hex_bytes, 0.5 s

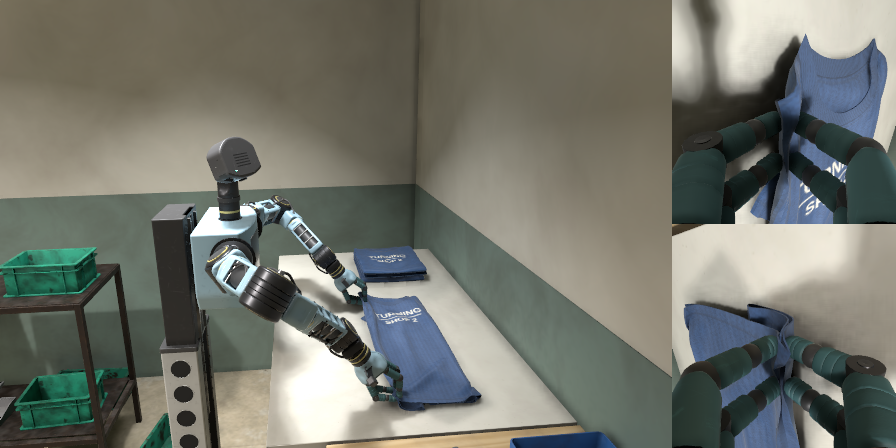R 137 764 1112, 62 78 6, -78 62 -7, 1, tips 19 -10 129, 19 7 128, -19 8 128, -19 -9 129. L 82 764 1697, 62 79 6, 78 -62 7, 1, tips 19 10 129, 19 -7 128, -19 -7 129, -19 10 130. Base. Camera 801, -1 27 96, 100 2 0

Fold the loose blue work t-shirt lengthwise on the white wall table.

8008A67A58447F37EBFFF80080080080080080080080080080080080080375B7C57BF7F87F8FFF800800800800800800800800800800800800800800800
